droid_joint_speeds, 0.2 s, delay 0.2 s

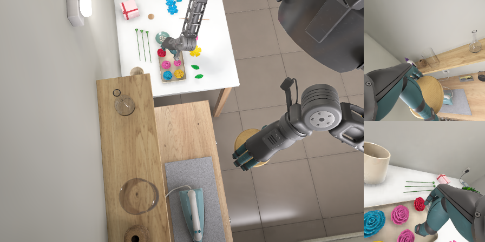R joints -9 56 -44 83 4 -60 133, 270 -531 72, 0 0 -100, 18 -98 0, 37, tips 15 11 124, 15 83 126, 6 43 74, -10 40 66. L joints 120 42 -89 106 -93 84 -122, 520 110 779, -1 0 -100, -99 14 1, 94, tips 16 10 124, 21 -98 125, 4 -100 125, -13 -95 122. Torso joints 623. Base. Camera 740 79 1536, -17 -19 -97, -73 68 0

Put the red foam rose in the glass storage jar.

[-0.01, -0.01, 0.00, 0.03, -0.01, -0.04, 0.01, 0.61, 0.000, 0.000, 0.000, 0.000, 0.000, 0.000, 0.000, 0.000, 0.000, 0.000, 0.000, 0.000, 0.00, 0.00, 0.00, 0.00, 0.00, 0.00, 0.00, 0.18, 0.000, 0.000, 0.000, 0.000, 0.000, 0.000, 0.000, 0.000, 0.000, 0.000, 0.000, 0.000, 0.000, 0.000, 0.000, 0.00]
